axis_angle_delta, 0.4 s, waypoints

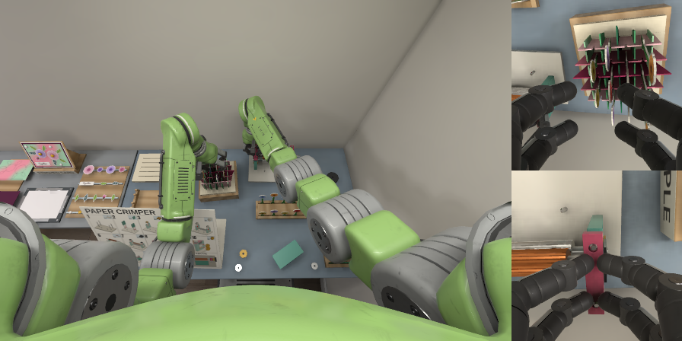R 608 2 122, 3 -4 -100, 3 100 -4, 1, tips 18 -9 144, 18 8 144, -18 8 145, -18 -11 146. L 471 149 242, 20 -14 -97, 5 99 -13, 32, tips 18 23 146, 18 -24 147, -18 -24 147, -18 24 146. Base. Head 0 62. Camera 99 1 895, 47 0 -88, 0 -100 0

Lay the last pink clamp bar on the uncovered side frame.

right position: 0.0 0.0 -0.5; rotation: 0.22 -0.95 0.20 0.1; gripper: 0.0; thumb: 0.0 0.8 -0.4; index: 0.0 -1.4 -0.7; middle: 0.0 -1.6 -0.8; ring: 0.0 1.9 -0.9
left position: 0.0 0.0 0.0; gripper: 3.3; thumb: 0.0 0.0 0.0; index: 0.0 0.0 0.0; middle: 0.0 -0.2 0.0; ring: 0.0 0.0 0.0
base: 0.0 0.0 0.0
head: 0.2 -0.2
